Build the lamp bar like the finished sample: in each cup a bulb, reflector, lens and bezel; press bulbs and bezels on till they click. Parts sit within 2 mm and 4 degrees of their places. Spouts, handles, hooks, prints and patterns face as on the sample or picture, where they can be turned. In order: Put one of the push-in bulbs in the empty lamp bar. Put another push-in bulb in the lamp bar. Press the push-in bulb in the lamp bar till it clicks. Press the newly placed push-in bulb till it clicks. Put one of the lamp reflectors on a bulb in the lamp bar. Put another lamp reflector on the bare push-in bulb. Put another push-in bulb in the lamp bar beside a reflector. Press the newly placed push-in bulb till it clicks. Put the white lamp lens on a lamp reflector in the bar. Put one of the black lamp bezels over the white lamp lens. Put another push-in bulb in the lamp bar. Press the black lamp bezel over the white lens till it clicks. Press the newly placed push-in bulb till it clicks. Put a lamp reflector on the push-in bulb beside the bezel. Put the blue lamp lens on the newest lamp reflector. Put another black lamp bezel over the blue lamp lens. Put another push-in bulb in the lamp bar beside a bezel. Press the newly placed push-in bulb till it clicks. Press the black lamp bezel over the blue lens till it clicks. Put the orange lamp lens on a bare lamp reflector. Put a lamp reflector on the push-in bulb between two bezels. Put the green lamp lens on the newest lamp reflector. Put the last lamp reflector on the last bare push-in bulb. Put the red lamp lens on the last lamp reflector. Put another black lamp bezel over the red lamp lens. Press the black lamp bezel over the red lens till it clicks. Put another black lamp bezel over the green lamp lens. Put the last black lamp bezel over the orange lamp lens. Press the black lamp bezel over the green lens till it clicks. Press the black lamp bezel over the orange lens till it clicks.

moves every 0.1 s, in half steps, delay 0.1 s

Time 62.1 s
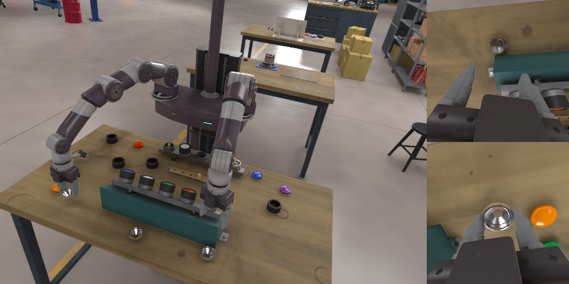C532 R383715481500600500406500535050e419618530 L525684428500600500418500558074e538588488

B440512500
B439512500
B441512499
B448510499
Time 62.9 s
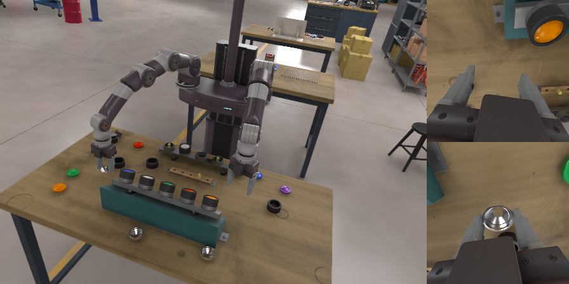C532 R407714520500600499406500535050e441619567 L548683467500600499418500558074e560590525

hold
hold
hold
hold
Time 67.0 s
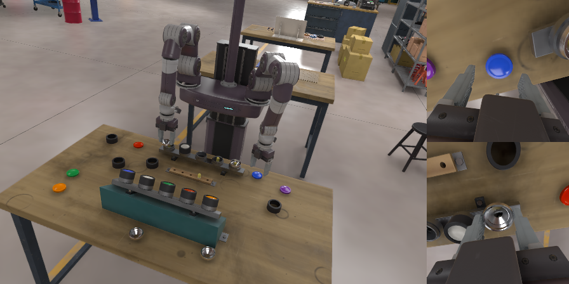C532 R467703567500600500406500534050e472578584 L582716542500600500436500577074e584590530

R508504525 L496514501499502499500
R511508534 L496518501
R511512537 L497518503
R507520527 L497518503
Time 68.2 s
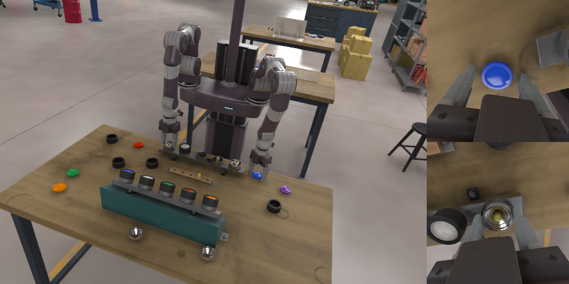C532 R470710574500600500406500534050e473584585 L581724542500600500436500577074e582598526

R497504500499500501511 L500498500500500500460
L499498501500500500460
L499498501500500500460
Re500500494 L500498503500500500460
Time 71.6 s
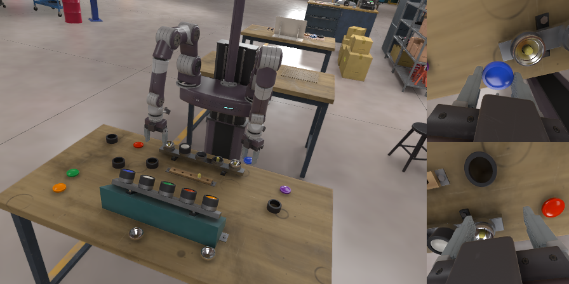C532 R452705565501600500406501534082e465582588 L566704546501600499431501572050e566578535

R398522446 L390478528500486503500
R400522447500500503500 L388488529503484503500
R400524447 L387492531503484503500
R404522449 L388494529501484504500
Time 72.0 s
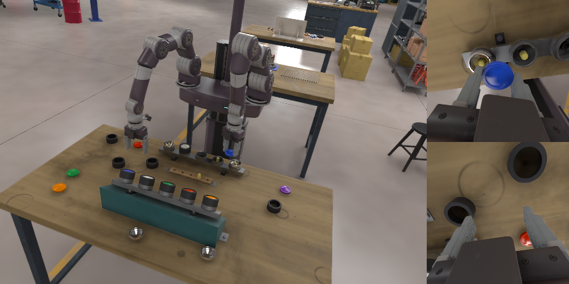C532 R430711553501600500406501534082e453591583 L543699551501600499423501564050e543572548

R415520454 L394496527500486503500
R445512470 L419496521501488501500
R475504486 L446496514501492501500
R492498491 L462496507501494501500
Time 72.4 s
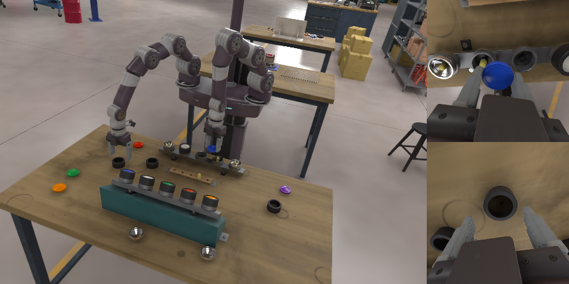C532 R415715546501600500406501535082e444602579 L524699556501600500418501557050e529572560

R494498494 L466496506
R493500496 L465496510501496501500
R490502496 L460496511500494500500
R494500497 L439496515499490499500
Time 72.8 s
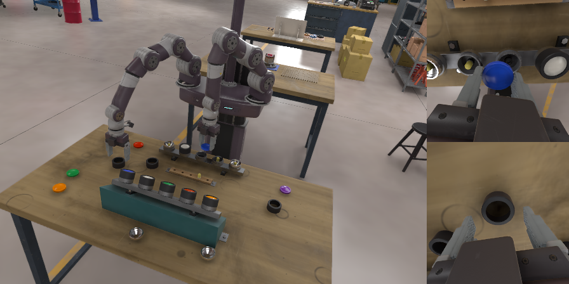C532 R413715544500600500406500534082e443604578 L517699557500600500416500554050e525572563

L411494521497488500500
L392494525499486501500
L391494529501484501500
L391496529501482501500
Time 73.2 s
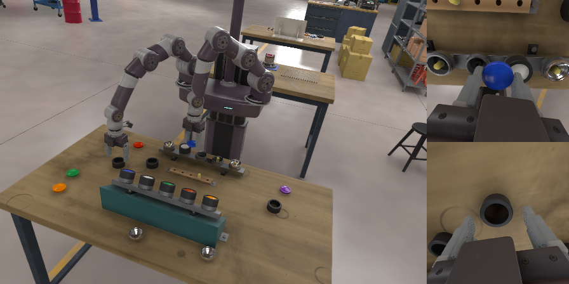C532 R413715544500600500406500535082e443604578 L498698561501600499412501547050e518573570

L391498529500484503500
L395506528500486503500
L407516525501488501500
L433524518
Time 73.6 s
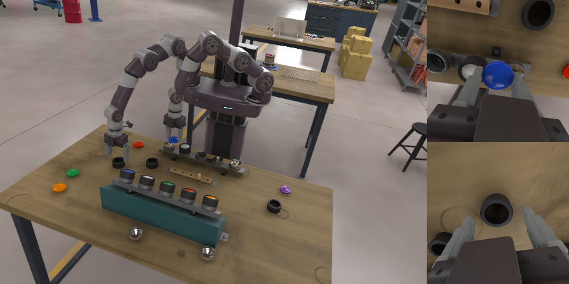C532 R413715544500600500406500534082e443604578 L475699566502600499407502537050e510580577

L465526510501496504500
L490518504
L501508501
hold
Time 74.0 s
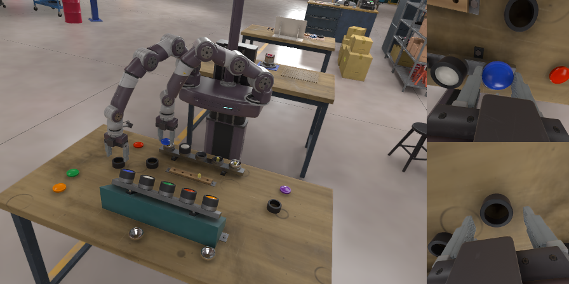C532 R413715544500600500406500535082e443604578 L468703568500600500406500534050e505587579

hold
hold
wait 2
R506496500 L504498501
hold
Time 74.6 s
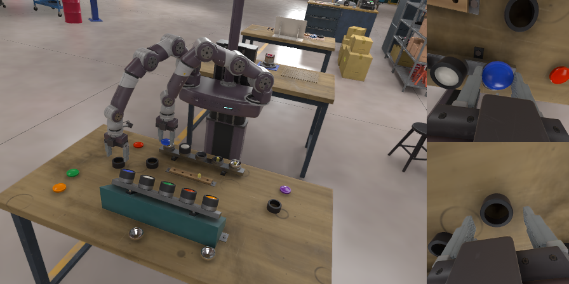C532 R413715544500600500406500535082e443604578 L468704568500600500406500534050e505588579

hold
R501498501
hold
R501500501 L506500506
R503506500 L511502517
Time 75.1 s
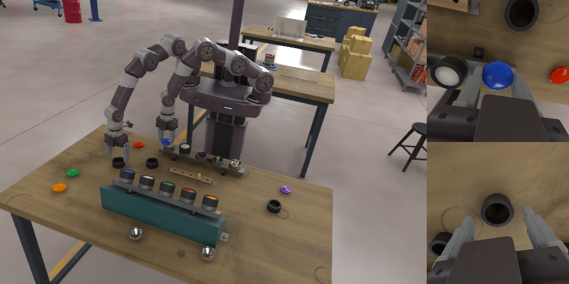C532 R413715544500600500406500535082e443604578 L468704568500600500406500534050e505588579

R504512501 L515506527
R504514501 L514512531
R503514500 L513516527
R503514500 L510518516
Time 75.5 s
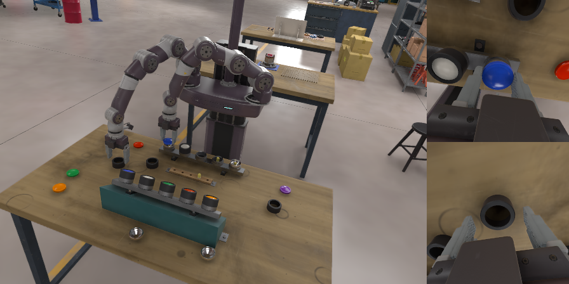C532 R413718544500600500406500535082e443606578 L470706573500600499406500534050e505587581

R503512500 L504516504
L503510500
L503504500
hold
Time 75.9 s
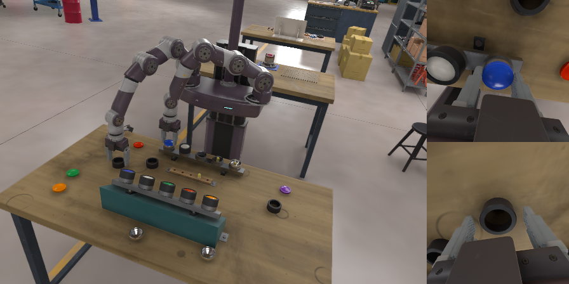C532 R413720543500600500406500534082e442608577 L471709574500600500406500534050e504590582

R503498503500500500460 L503500500500500500511
R501498501500500500460
R501498501500500500460
R503498500500500500490
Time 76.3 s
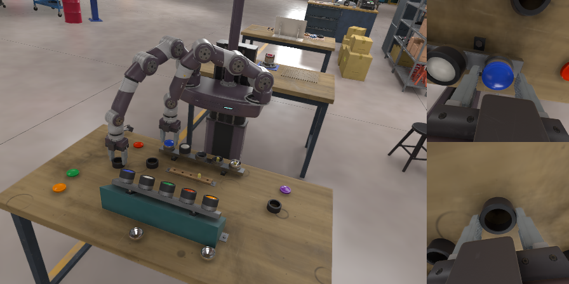C532 R413720544500600500406500534058e442609577 L471709574500600500406500534061e504590582

R504498501500500500490 L503498503
R503498503500500500490
R501498501
hold
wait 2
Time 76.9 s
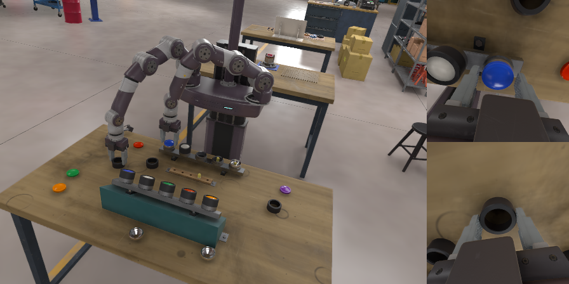C532 R413720544500600500406500535058e442609577 L471709574500600500406500534061e504590582

hold
R503482500 L503486500
R503468500 L504474499
R503460503 L514468486
R503464503 L528472469
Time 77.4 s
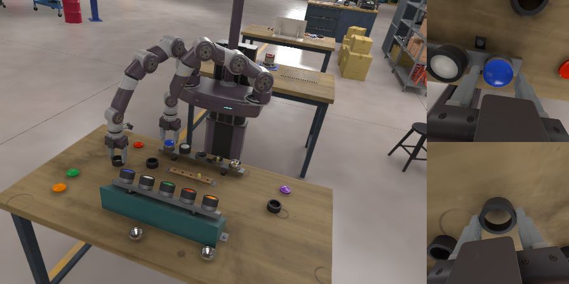C532 R413717543500600500406500535058e443606578 L471706574500600500406500534061e505588582

R503476500 L548482446
R503490500 L562494427500500500469
L571504418
L572510417
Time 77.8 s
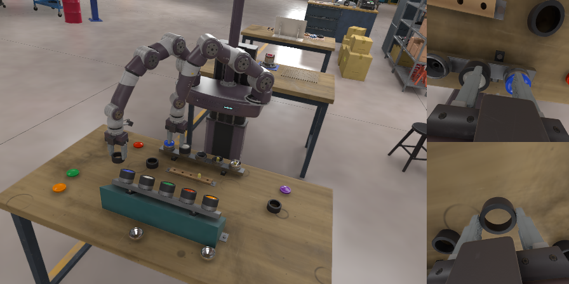C532 R413713544500600500406500535058e443602578 L481703562500600500406500534037e510583575

L574516415499500499500
L572520417
L572522417
L574522418
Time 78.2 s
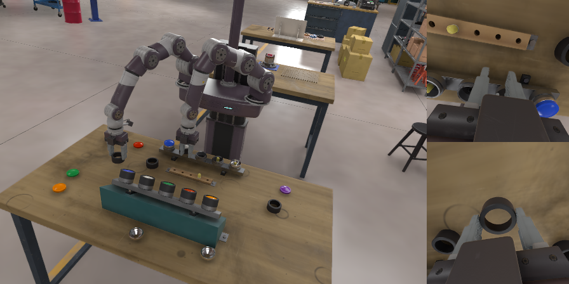C532 R413713544500600500406500535058e443602578 L496707545500600500406500534030e516583561

L568522421
L560520429
L545516449
L531510469
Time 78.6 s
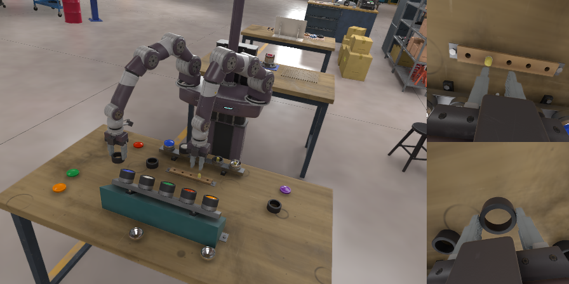C532 R413713544500600500406500535058e443602578 L509711529500600501406500534030e524587547

L514504486
hold
L503498500499500499500
hold
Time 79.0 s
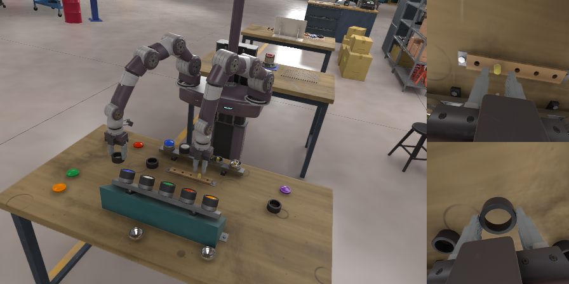C532 R413713544500600500406500535058e443602578 L511712526500600500406500534030e527589544

hold
R514494506 L504512504
R528490511 L504524507
R552482521 L503530506
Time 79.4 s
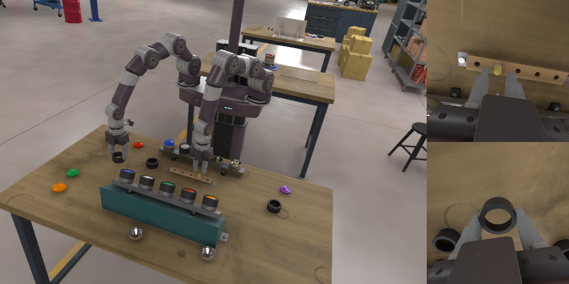C532 R415712544500600500406500535058e444602579 L512714527501600500406501534030e527589544

R572474530 L503526503
R586470536 L503514503
R596468540 L503504503499500501470
R600468541
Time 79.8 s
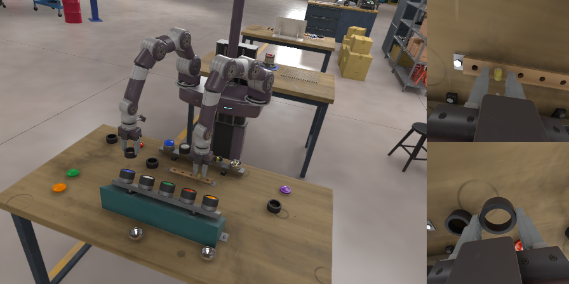C532 R429708550499600499406500534058e451593581 L512718527501600500406501534030e525594543

R600468541
R600468541
R599470540 L501496499
R593474540 L503488500
